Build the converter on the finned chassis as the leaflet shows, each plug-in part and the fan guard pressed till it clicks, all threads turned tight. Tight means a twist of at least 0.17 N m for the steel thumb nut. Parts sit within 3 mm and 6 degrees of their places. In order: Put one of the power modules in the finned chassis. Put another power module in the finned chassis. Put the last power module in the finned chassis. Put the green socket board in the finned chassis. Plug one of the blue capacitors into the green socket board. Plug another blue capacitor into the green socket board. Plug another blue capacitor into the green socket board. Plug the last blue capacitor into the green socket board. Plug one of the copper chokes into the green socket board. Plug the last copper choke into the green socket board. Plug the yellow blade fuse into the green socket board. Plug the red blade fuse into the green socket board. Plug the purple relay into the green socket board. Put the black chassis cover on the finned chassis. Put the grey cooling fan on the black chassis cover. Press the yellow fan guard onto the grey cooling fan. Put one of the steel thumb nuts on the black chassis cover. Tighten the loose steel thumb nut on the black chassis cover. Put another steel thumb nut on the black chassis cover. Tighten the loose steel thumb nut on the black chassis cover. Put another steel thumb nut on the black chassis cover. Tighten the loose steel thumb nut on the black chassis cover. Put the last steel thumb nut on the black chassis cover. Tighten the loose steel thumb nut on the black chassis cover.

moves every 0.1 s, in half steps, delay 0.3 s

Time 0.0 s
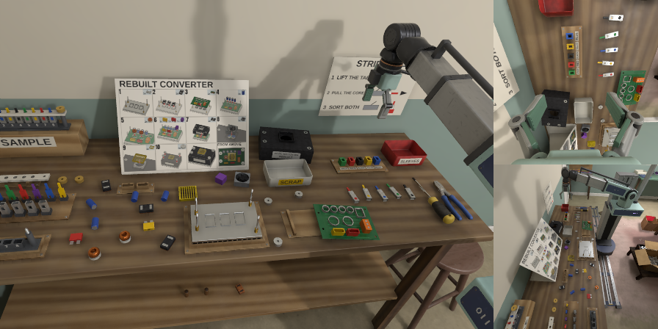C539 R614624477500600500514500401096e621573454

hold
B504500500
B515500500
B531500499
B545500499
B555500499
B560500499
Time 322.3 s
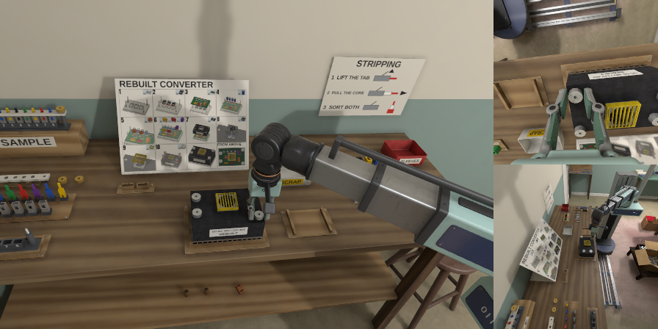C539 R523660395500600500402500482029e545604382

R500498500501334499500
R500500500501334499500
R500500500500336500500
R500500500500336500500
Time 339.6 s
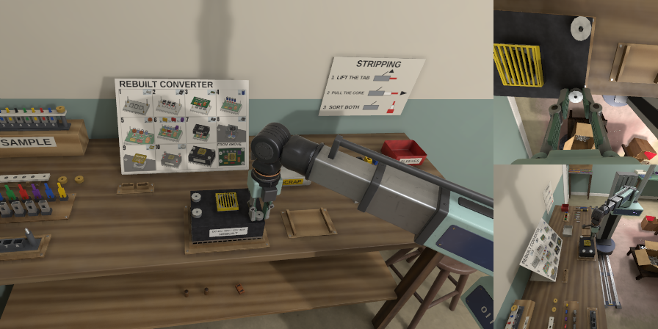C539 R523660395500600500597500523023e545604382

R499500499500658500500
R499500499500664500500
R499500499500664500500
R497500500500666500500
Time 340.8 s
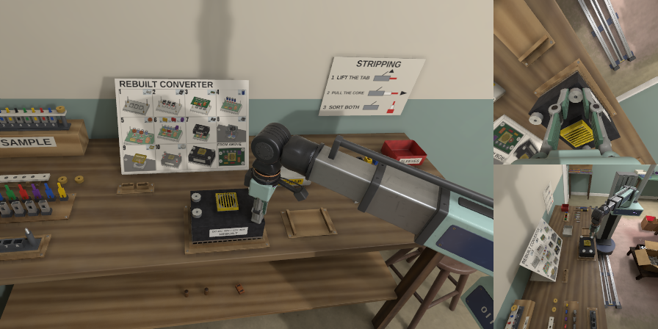C539 R523660395500600500447500415023e545604382

R500500500500668500500
R499500499500668500500
R499500499500668500500
R499500499500668500500
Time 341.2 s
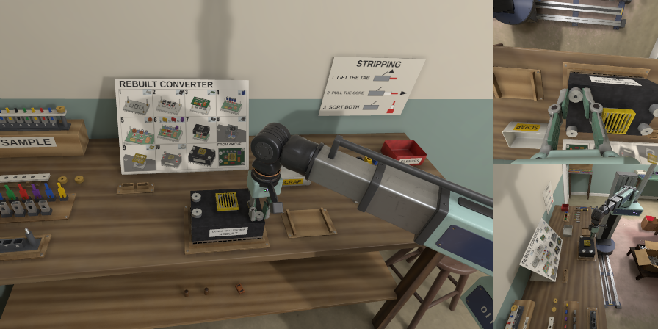C539 R523660395500600500401500486025e545604382

R500500500500668500500
R499500501500668500500
R500500500500642500500
R500500500500594500500
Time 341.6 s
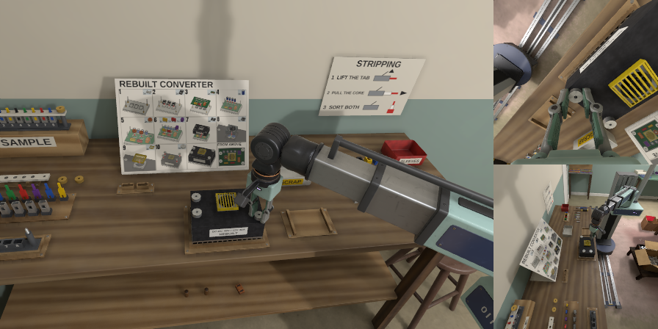C539 R523660395500600500420500559024e544604382

hold
hold
hold
hold
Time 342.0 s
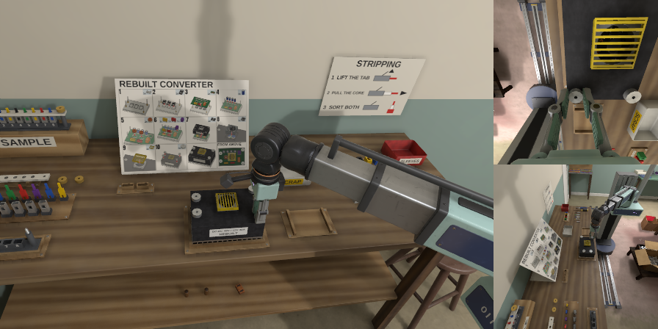C539 R523660395500600499483501599024e544604382

hold
R500500500500502500510
R500500500500502500505
hold
hold
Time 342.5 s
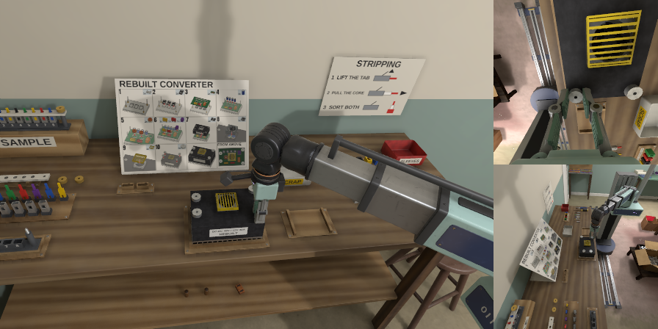C539 R523660395500600500491500600024e545604382

R500486500
R501462499
R507428496500500500508
R519396491
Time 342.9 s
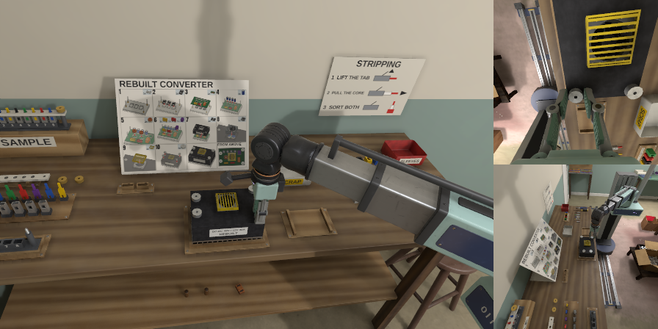C539 R523660395500600500492500600029e545604382

R533378482500500500522
R549370473
R553382469500500500506
R550402471
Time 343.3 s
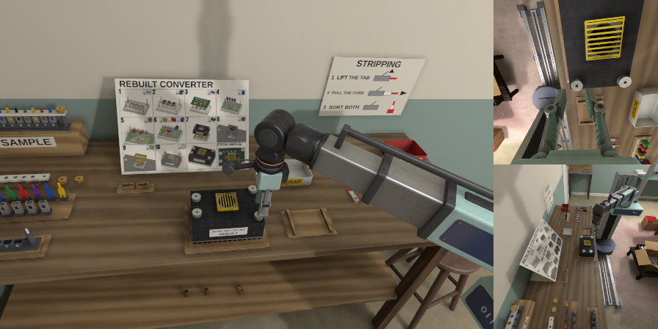C539 R524649394500600500492500600042e545596382

R537432478
R521462488
hold
hold
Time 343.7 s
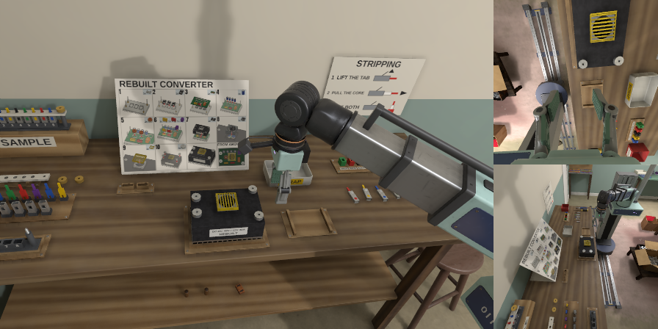C539 R532631390499600500492500600058e552581378

hold
hold
hold
hold
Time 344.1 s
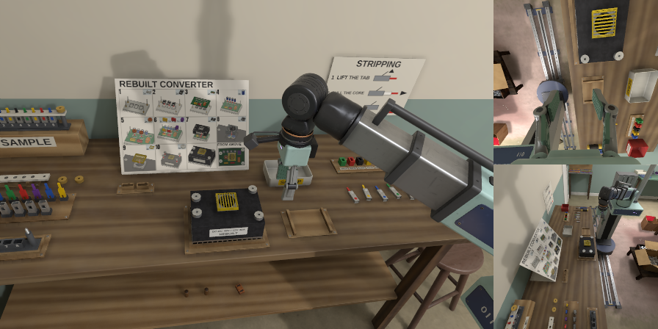C539 R534627389500600500492500600058e555577377

hold
R500502500
hold
hold
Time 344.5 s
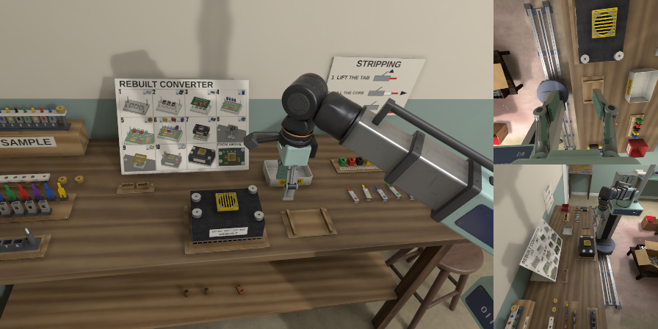C539 R534627389500600500492500600058e555577377

hold
hold
hold
hold
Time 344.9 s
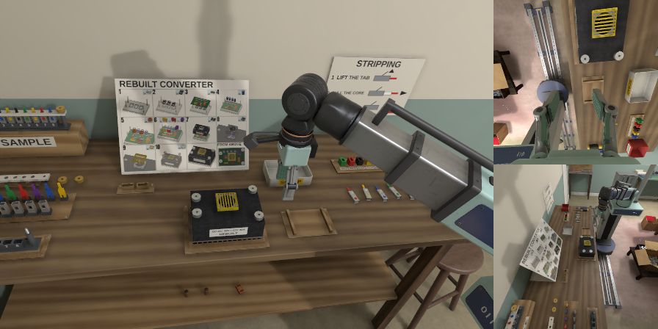C539 R534627389500600500492500600058e555577377

done
